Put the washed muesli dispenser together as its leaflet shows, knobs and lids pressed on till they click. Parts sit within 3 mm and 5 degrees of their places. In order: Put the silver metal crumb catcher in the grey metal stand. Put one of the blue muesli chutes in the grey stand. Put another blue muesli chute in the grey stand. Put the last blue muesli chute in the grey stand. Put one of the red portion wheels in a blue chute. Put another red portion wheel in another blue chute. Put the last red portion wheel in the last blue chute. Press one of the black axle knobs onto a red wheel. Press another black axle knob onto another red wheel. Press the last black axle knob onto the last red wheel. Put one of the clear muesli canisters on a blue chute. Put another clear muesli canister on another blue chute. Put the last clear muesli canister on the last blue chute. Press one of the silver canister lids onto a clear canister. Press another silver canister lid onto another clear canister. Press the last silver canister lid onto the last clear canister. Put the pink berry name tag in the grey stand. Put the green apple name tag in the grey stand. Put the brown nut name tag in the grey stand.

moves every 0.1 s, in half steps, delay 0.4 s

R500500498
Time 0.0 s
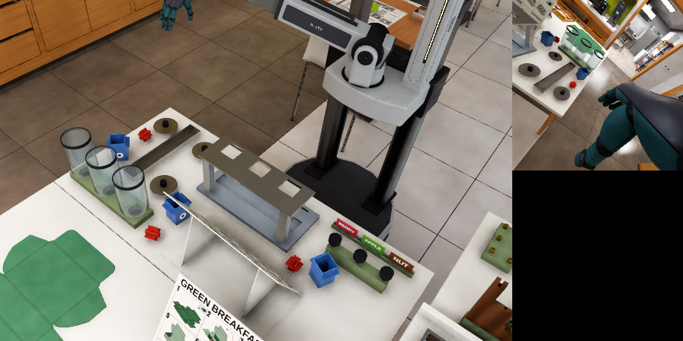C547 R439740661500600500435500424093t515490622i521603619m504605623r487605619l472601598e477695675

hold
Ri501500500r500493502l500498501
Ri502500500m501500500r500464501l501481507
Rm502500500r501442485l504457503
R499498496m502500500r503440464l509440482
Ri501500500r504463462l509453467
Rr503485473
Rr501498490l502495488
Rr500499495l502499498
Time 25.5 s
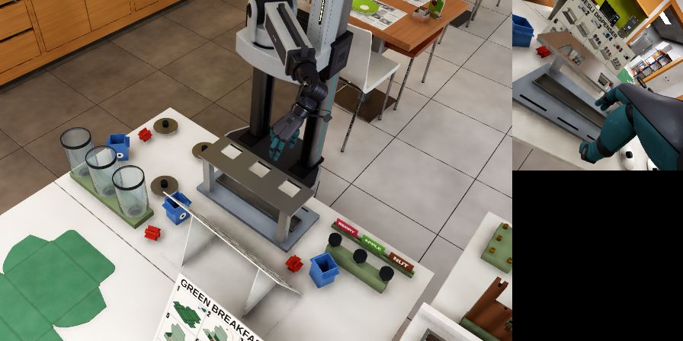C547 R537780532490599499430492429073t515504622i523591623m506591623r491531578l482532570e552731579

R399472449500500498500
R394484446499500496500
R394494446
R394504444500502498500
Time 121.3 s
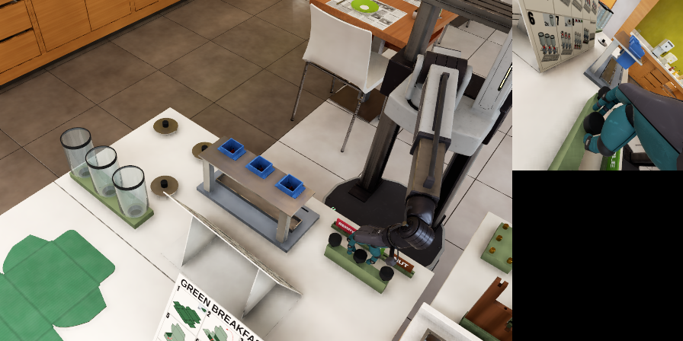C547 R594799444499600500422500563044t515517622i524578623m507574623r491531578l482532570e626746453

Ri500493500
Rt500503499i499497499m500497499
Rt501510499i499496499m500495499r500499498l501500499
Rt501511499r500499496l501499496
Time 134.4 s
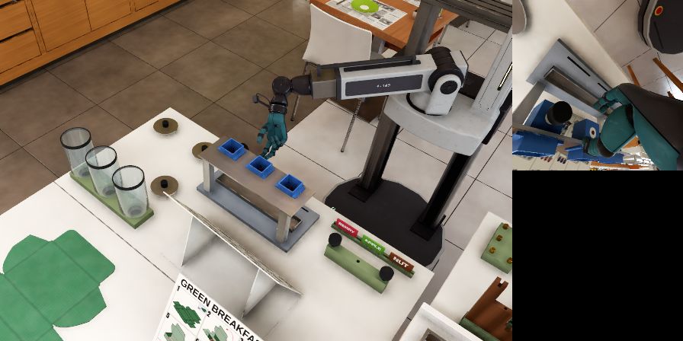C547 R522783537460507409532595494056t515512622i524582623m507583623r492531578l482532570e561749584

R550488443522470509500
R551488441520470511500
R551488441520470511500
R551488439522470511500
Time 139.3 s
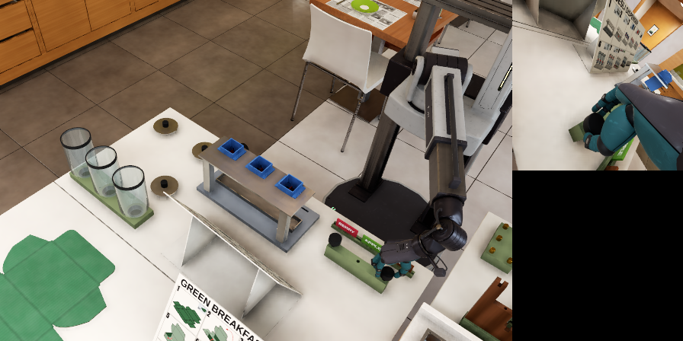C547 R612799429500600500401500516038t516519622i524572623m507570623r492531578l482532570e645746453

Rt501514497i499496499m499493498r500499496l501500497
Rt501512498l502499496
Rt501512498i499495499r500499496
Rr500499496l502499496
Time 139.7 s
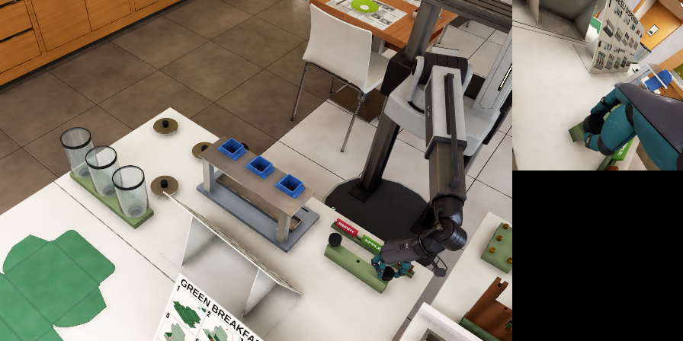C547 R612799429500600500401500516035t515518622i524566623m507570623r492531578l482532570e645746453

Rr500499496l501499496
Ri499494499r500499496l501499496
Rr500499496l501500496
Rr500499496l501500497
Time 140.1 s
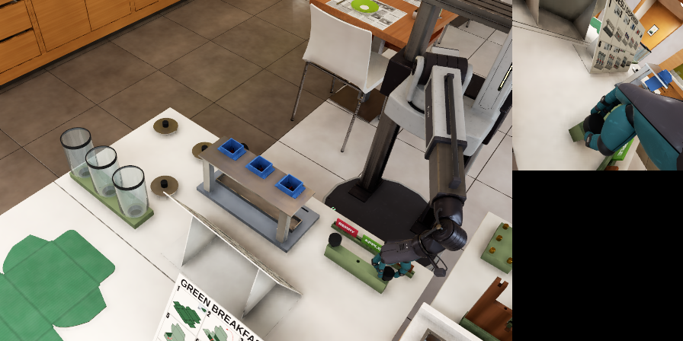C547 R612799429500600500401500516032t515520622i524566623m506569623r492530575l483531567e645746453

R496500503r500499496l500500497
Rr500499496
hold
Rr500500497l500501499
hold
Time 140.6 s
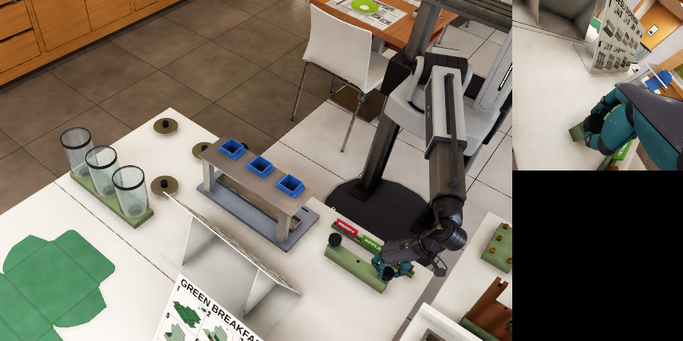C547 R612799429500600500401500516032t515520622i524566623m506569623r492528569l484530560e645746453

R498488500
R498464500
R498444500t500511498r500501498l501500500
R498436502
R504432510
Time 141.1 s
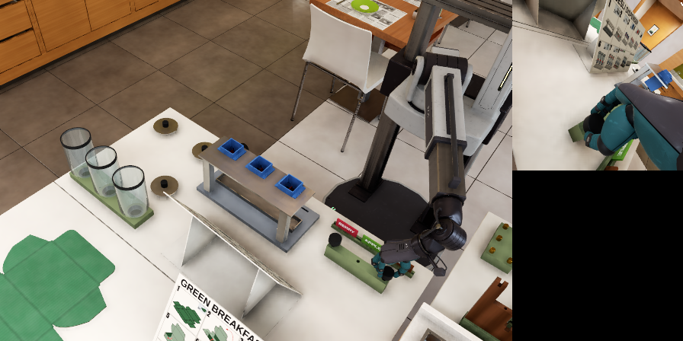C547 R612799429500600500401500516032t515520622i524566623m506569623r492528565l483531557e645746453

R515422520498500498500
R532418535495500497500
R551422551497500494500t501514497i499493499m501493498
R568434556t501515496m500492497
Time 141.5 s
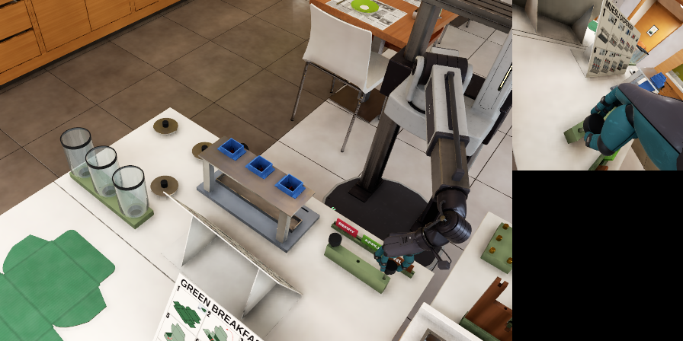C547 R612789429500600500401500516032t515520622i524566623m506569623r492528564l483531557e645737453

R581446552500500498500t501516496i499492498
R593456550
R598464545502500502500
R600468543504500501500t501515497
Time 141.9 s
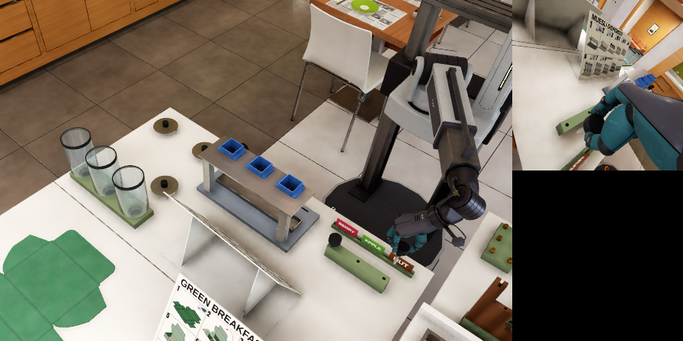C547 R617775435501600497401502516032t515520622i524566623m506569623r492529564l483531557e650723462

R600468541504500501500
R587470539504500501500
R568472532
R544480521
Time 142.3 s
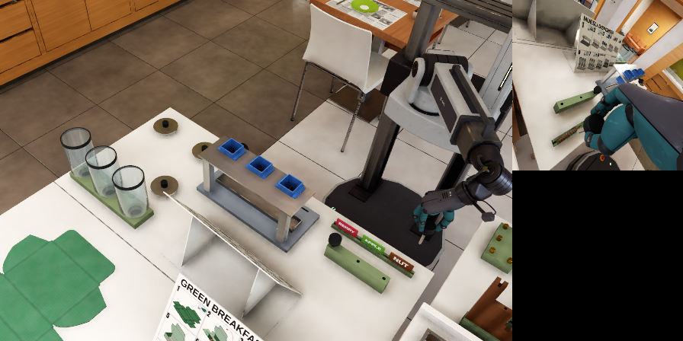C547 R638763447501600497401502516032t515521622i524565623m506568623r492529564l483531557e666715473

hold
hold
R498500498
hold
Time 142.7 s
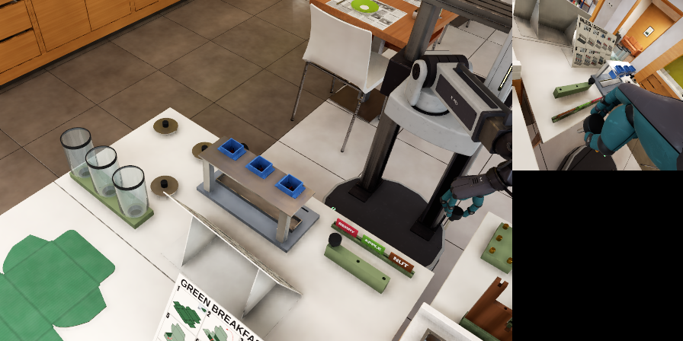C547 R656756455499600499401499515032t515520622i524565623m506568623r492529564l483531557e682710480

B500499500
B501494500
B502488500
B503481500
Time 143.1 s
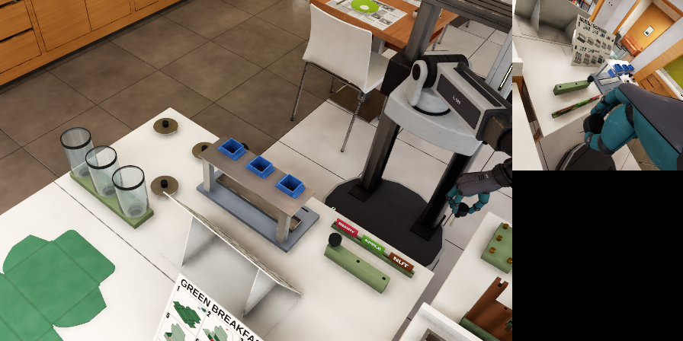C547 R659755456500600499401500516032t515520622i524565623m506568623r492529564l483531557e684709480

B504474500
B505467500
B505461500
B506456500
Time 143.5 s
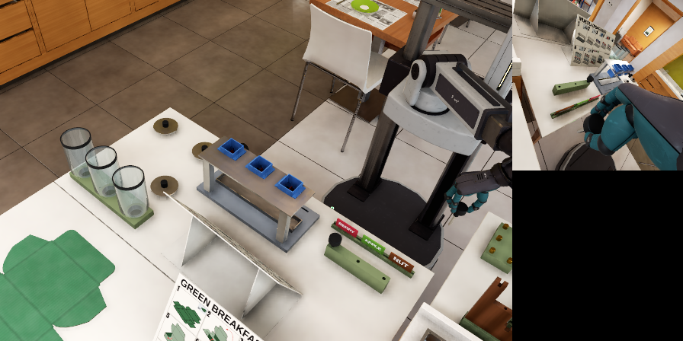C547 R657755457500600499401500516032t515520622i524565623m506568623r492529564l483531557e681709482

B507450500
B508444500
B509440500
R496500501 B510437500
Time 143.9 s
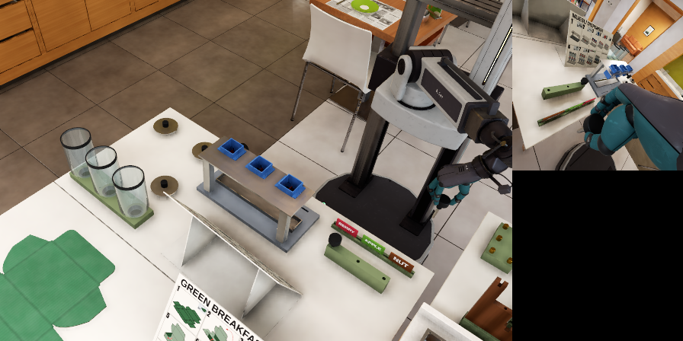C547 R645755464500600499401500516032t515520622i524565623m506568623r492529564l483531557e670709489

B510434500
B510430500
B510428499
B511426499
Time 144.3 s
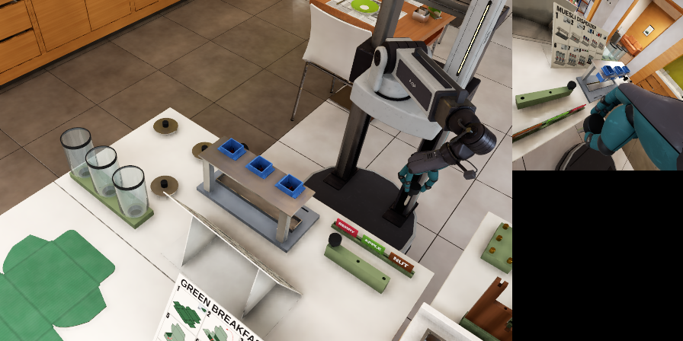C547 R625755476500600499401500516032t515520622i524565623m506568623r492529564l483531557e650709500

B511425500
B511425500
B511426500
B511426500
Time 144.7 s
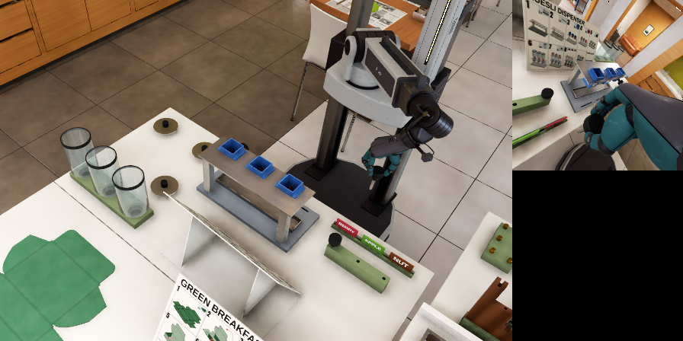C547 R601755491500600499401500516032t515520622i524565623m506568623r492529564l483531557e625709515

B511428500
B510431500
B510434500
B509437500
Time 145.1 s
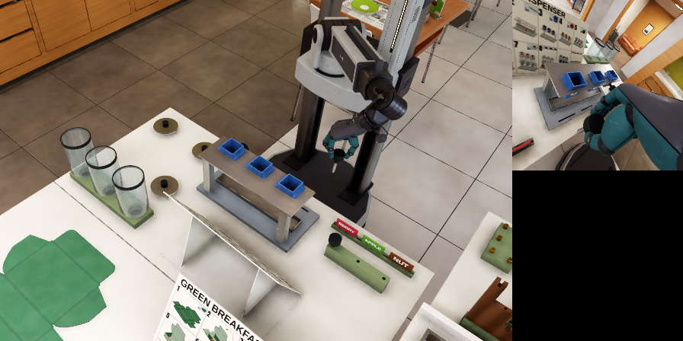C547 R576755506500600499401500516032t515520622i524565623m506568623r492529564l483531557e598709532

B509440500
B508445500
B507450500
B506456500
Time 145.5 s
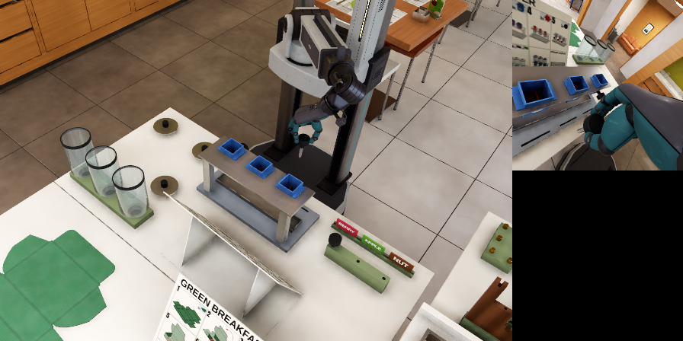C547 R547755523500600499401500516032t515520622i524565623m506568623r492529564l483531557e572709547

B506461500
B505468500
B504474500
B503480500
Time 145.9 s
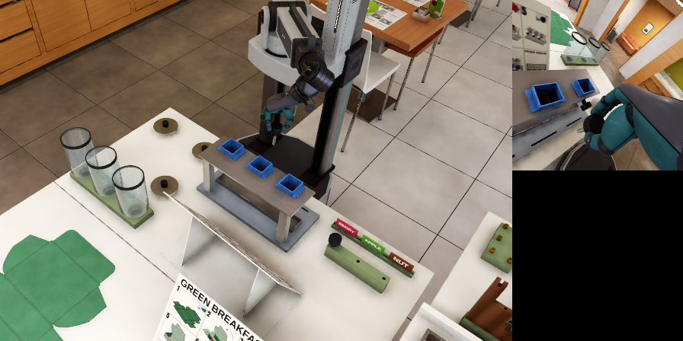C547 R529755534500600499401500516032t515520622i524565623m506568623r492529564l483531557e552709559

B502486500
hold
hold
hold
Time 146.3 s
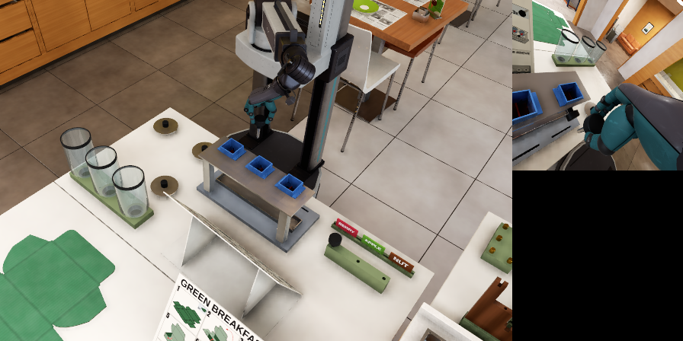C547 R515755543500600499401500516032t515520622i524565623m506568623r492529564l483531557e540709567

hold
hold
R496502499506494501500
R497504496514488502500
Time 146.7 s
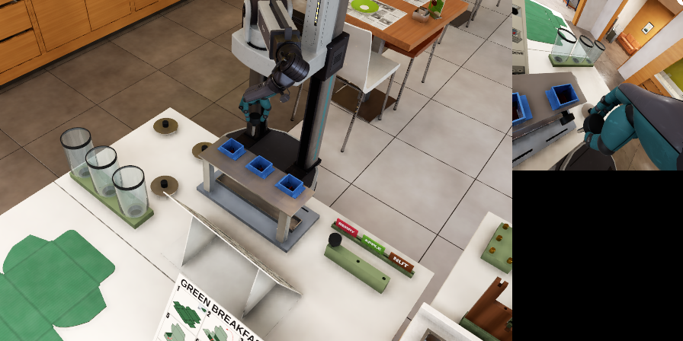C547 R512755545500600499401500516032t515520622i524565623m506568623r492529564l483531557e537709569

R499508494521480503500
R501512494525476504500
R503514493527472506500
R503514493527472506500
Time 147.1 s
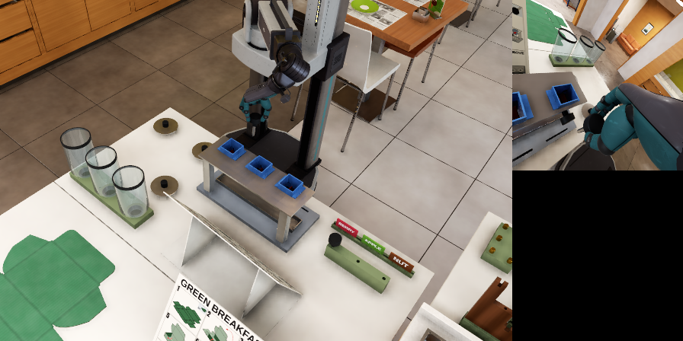C547 R512755545500600500401500515032t515520622i524565623m506568623r492529564l483531557e537709568

R503514493528474508500
R505516493528474508500
R505516493527474506500
R505514493527474506500
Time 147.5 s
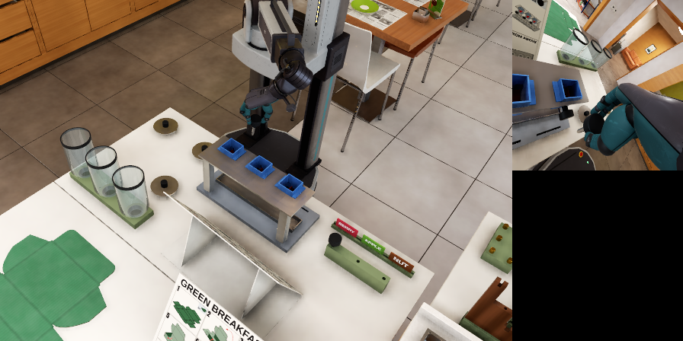C547 R512758544495598518400495497032t515520622i524565623m506568623r492529564l483531557e539712564

R507514493528474508500
R507516495528474508500
R507514495528476508500t502516496i498492498m501493498
R509514494528476508500
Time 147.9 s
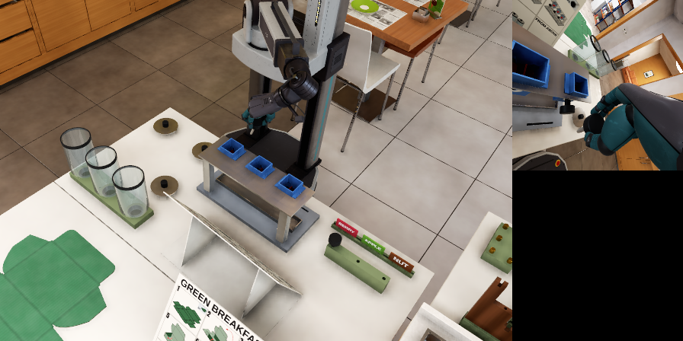C547 R513761543484592535403493477032t515520622i524565623m506568623r492529564l483531557e543717560

R509514494530476507500
R510514496530474507500t501511497i499495499m500495499r499500498
R510514496530476507500
R512514496530476507500t501512498i499494499
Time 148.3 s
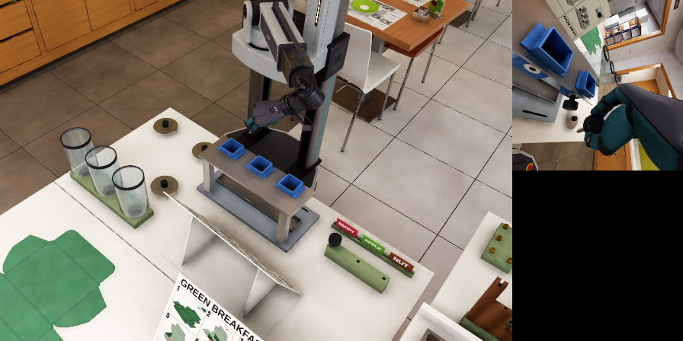C547 R515763542471582549410494457032t515520622i524565623m506568623r492529564l483531557e548723557

R514516496530476507500
R512514498530476507500
R512514498530476507500
R512514498530476507500
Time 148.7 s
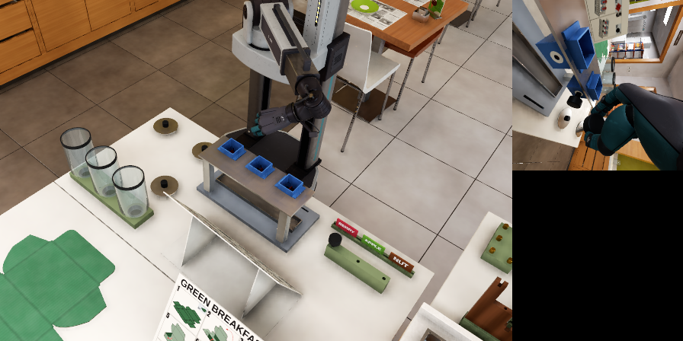C547 R517766542457568559419500441032t515520622i524566623m507569623r492528564l483531556e553729555

R512514498530476507500
R512514500530476507500
R514514500530476507500
R514514500530478507500
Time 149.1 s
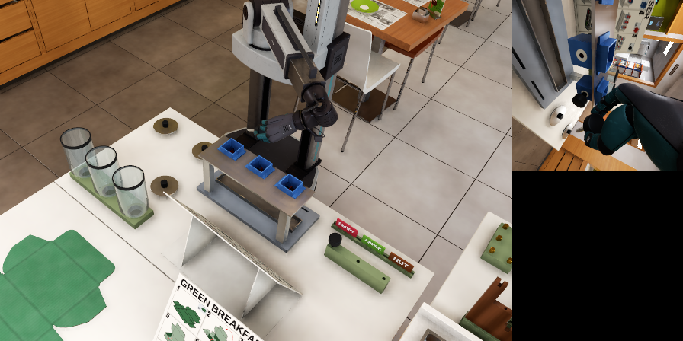C547 R520768542442551564430510429032t515521622i524566623m507569623r492528564l483531556e559735555

R512516500532478507500
R512514500532476507500
R512514500532476507500
R512512500527478506500
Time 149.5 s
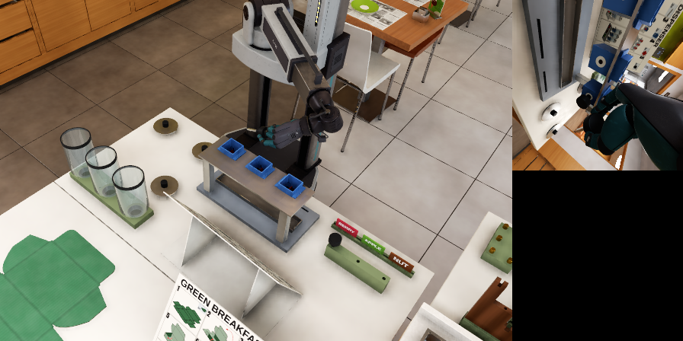C547 R522770541430536562441521422032t515521622i524566623m507569623r492528564l483531556e564741556

R506508501517486503500
hold
R498500500
Rt500511497m499493498
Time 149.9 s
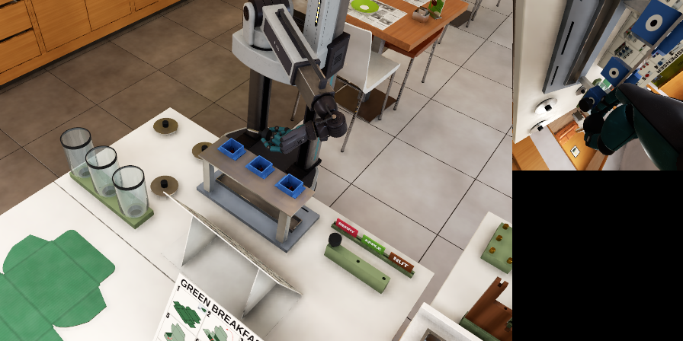C547 R525773541417515554455538419032t515521622i524566623m507569623r492528564l483531556e569747559

R498500500502498500500
R502506500512490502500
R508512501523482506500
R512514502530478507500
R512514502532476507500
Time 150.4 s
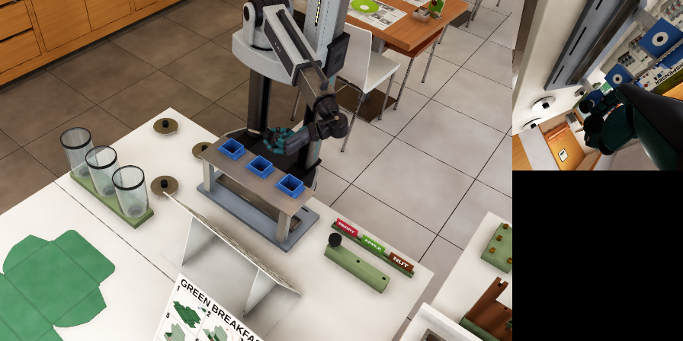C547 R526774541414510549459543420032t515521622i523566623m507569623r492528564l483531556e571749560

R511514502532476507500
R511514502529476505500
R511514502529476505500
R508514501530476507500
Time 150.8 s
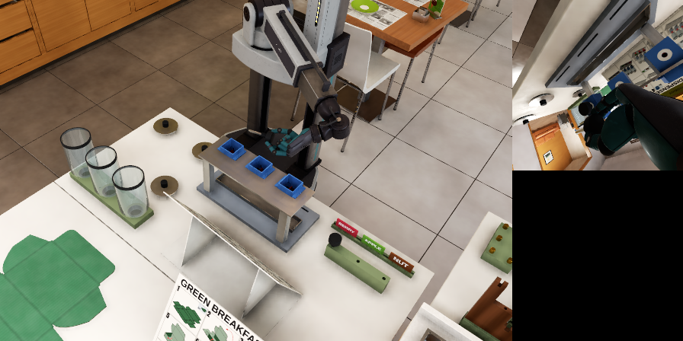C547 R528776541408500540466553422032t515521622i523566623m506569623r492528564l483531556e573753563

R508512501530476507500
R508512501530476507500
R509512503532476507500
R506510501530478507500
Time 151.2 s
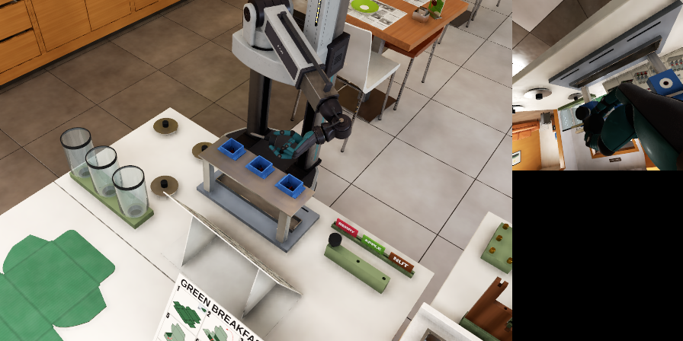C547 R531778541404490525475566429032t515521622i523566623m506569623r492528564l483531556e575757568

R506510501530478507500
R504510501530478507500
R504510501532478507500
R504508499532478509500
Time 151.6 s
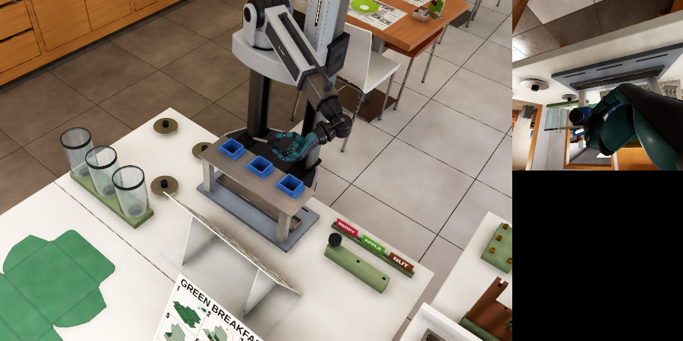C547 R533781540402479501482581444032t515521622i523566623m506569623r492528564l483531556e576760574

R506508499530478509500
R504506497530478507500i500495499
R502506498532478507500
R502504498532478507500
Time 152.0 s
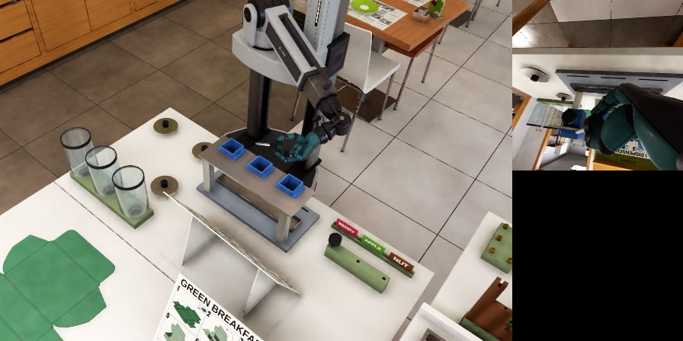C547 R535783540405476480485591460032t515521622i523566623m506569623r492528564l483531556e576761578

R502504498532480509500
R502504498532480509500t501513497i499494499m500492497
R502502498532480509500t500511498i499495499m500493498
R501500496532480509500t501512497i499494499m500492497
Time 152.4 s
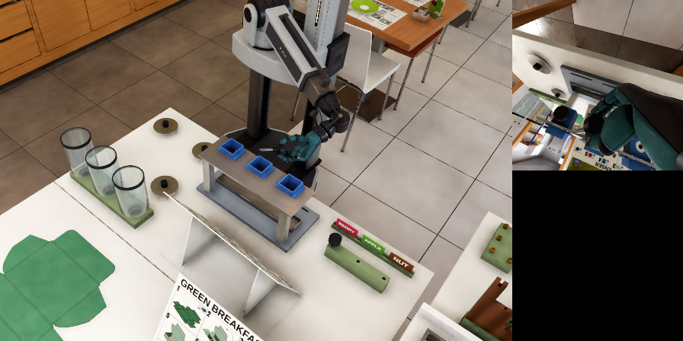C547 R537785539412476459484596479032t515521622i524566623m506569623r492528564l483531556e575761582

R501500494532480509500t501511498i499495499m499493498
R499500494532480509500t501512498
R497498492532482507500t501511498
R494498491532482507500
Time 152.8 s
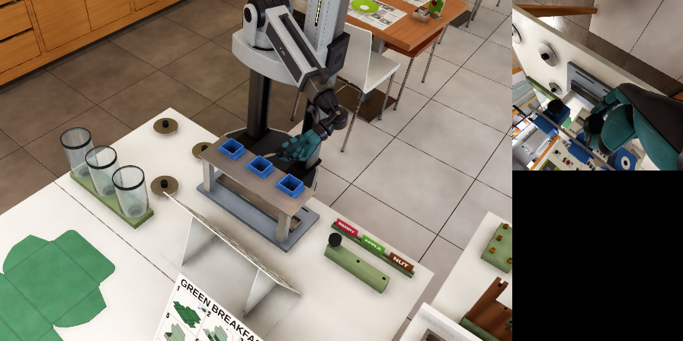C547 R538786538420481443479598497032t515521622i524565623m507569623r492528564l483531556e574760585

R490498485523486506500
R485496482515492504500
R488498488506496501500
hold
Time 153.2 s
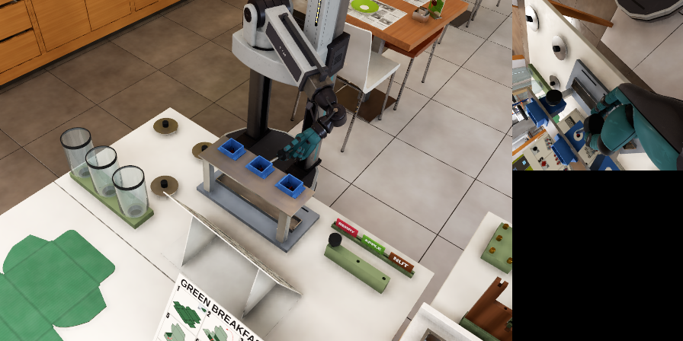C547 R539786536431493428471594518032t515521622i524565623m506569623r492528564l483531556e572758585

hold
hold
R493498497
R489498496502498500500
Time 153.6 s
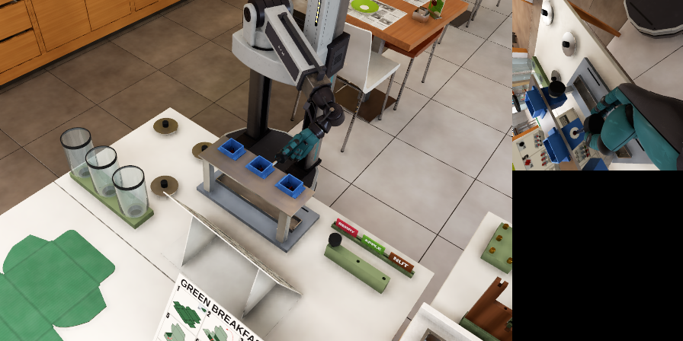C547 R537786533437500423466590528032t515521622i524565623m506569623r492528564l483531556e570756583

R487498496502496500500
R489500496500496500500
R489500492
R490500489
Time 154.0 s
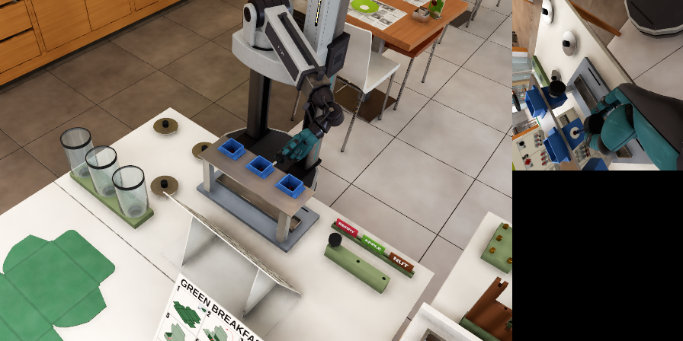C547 R537786532437500422466590527032t515521622i524565623m506569623r492528564l483531556e570756583

R490500489
R489500492
R489500492t500511497
R491500491
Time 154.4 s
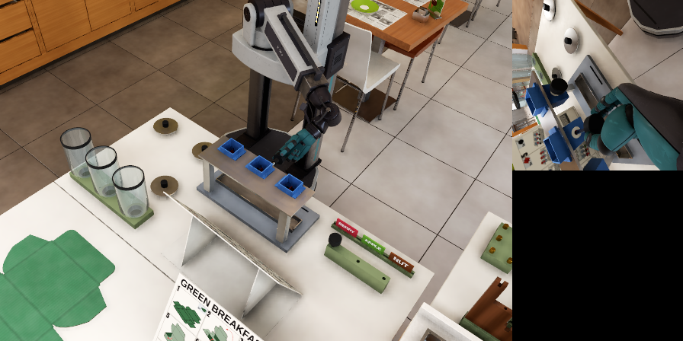C547 R535786531439500421465590527032t515521622i524565623m506569623r492528564l483531556e568756583

R491498491
R491498491
R491500491
R490500489
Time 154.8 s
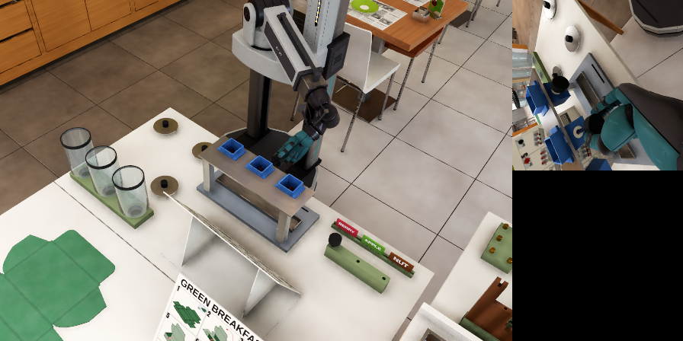C547 R533786529439500421465590527032t515521622i524565623m506569623r492528564l483531556e566756581

R488500490
R489500492
R491500491
R491500491
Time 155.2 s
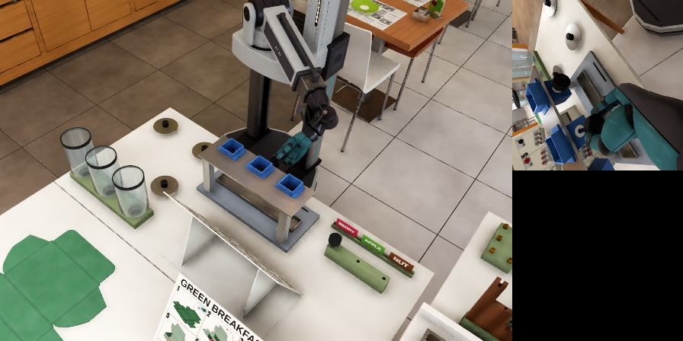C547 R532786527439500421465590527032t514521622i524565623m506569623r492528564l483531556e565756579

R491498491
R493498493508500509500
R495498497517500520500
R498498498524500526500
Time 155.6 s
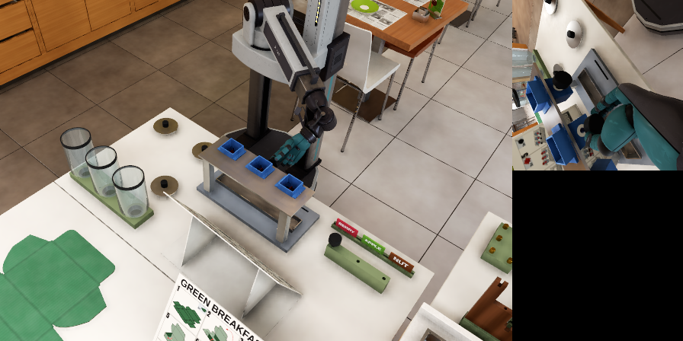C547 R530786525439500421465590527032t514521622i524565623m506569623r492528564l483531556e564756578

R498498500525500530500t500512498m500492497
R498498500525500530500t500514497i499494499m500491497
R498496500525500530500t501515497
R498496500525500530500
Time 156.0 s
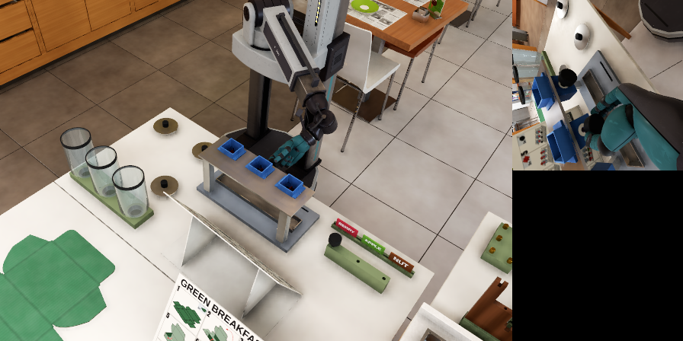C547 R529786524439501421457584534032t514521622i524565623m506569623r492528564l483531556e564757575

R498498498523500531500
R498498498523500529500
R498498500523502529500
R498498500525502530500
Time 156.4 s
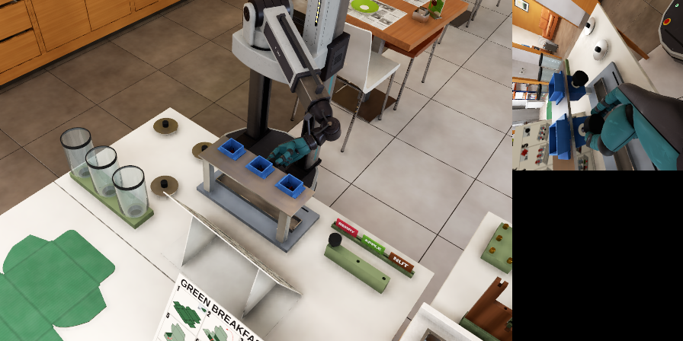C547 R529786524439502421440564548031t514521622i523565623m506568623r492528564l483531556e568761571

R498498498525500528500t501513497
R498500498510500511500t501515497
R498502500488500488500t501514497
R498502500476500474500t501511498i500496499m500493497
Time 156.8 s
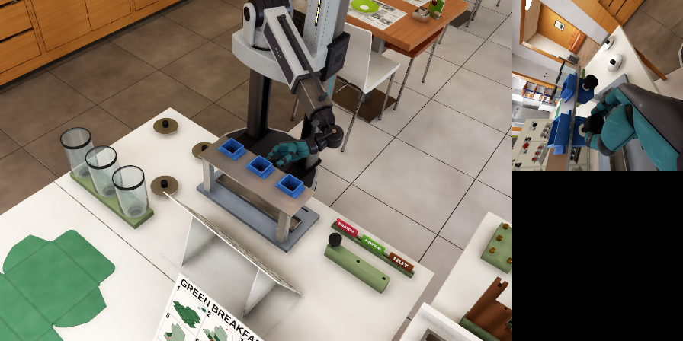C547 R529785524438502422429540558031t514521622i523565623m506568623r492528564l483531556e571767569

R496500501475500468500
R496500501475500468500t501512497i500495499m500492497
R496502501475500468500t501514497
R496500499487500484500t501515497i499494499m499491497
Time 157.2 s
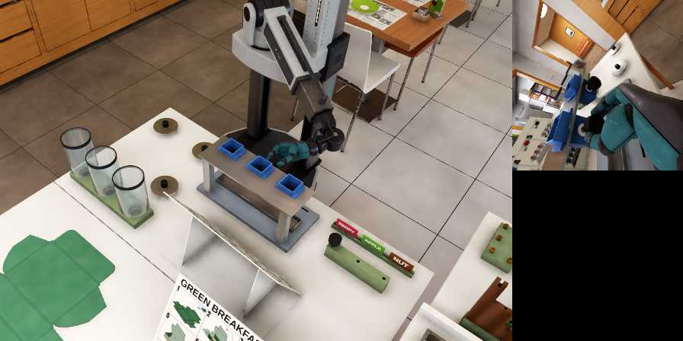C547 R530785524438502421428538558031t514521622i523565623m506568623r492528564l483531556e572769568

R493498495505500503500
R493498493515500516500
R492498491515500518500t501512498i499495499m500492498
R491500491510500513500t501511498i499496499m500493498
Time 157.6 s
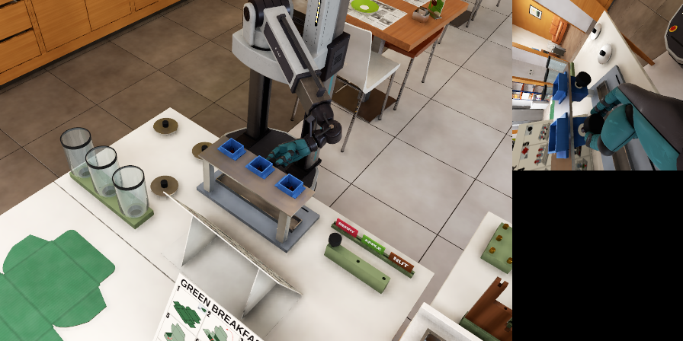C547 R529786524438502421439562549032t514520622i524565623m507568623r492528564l483531556e570763570

R489500492505500507500
R491500491
R491500491
hold
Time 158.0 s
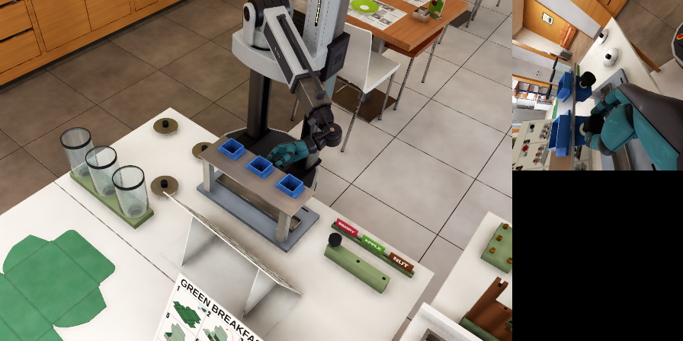C547 R528785523438502421433551554032t514520622i524565623m506568623r492528564l483531556e570765568

Rt501513497i500495499m500492497
Rt501515497i499494499m500491497
Rt502516496
Rt501510498i499496499m500494498r500500499
